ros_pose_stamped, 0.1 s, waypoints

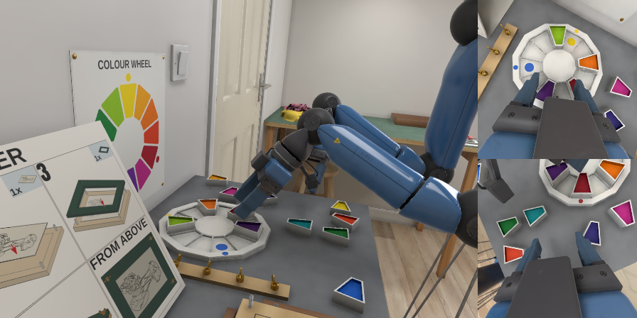R 448 -174 876, 31 48 -82, 84 -54 0, 70. L 587 -45 872, 60 2 -80, 4 -100 0, 70. Base. Camera 606 625 1182, -1 -95 -30, -100 -2 7
right_pose: {position: {x: 0.4476, y: -0.1737, z: 0.8755}, orientation: {x: -0.837, y: -0.459, z: -0.262, w: 0.143}}
right_gripper: {position: 0.0702}
left_pose: {position: {x: 0.5874, y: -0.0447, z: 0.8716}, orientation: {x: -0.947, y: -0.016, z: -0.319, w: 0.007}}
left_gripper: {position: 0.0701}
base: {forward: 0.0000, left: 0.0000, turn_left: 0.000}

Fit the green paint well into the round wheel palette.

right_pose: {position: {x: 0.4106, y: -0.1066, z: 0.8712}, orientation: {x: -0.795, y: -0.528, z: -0.248, w: 0.166}}
left_pose: {position: {x: 0.5361, y: 0.0067, z: 0.8706}, orientation: {x: -0.948, y: 0.056, z: -0.313, w: -0.017}}
base: {forward: -0.0002, left: -0.0003, turn_left: 0.000}
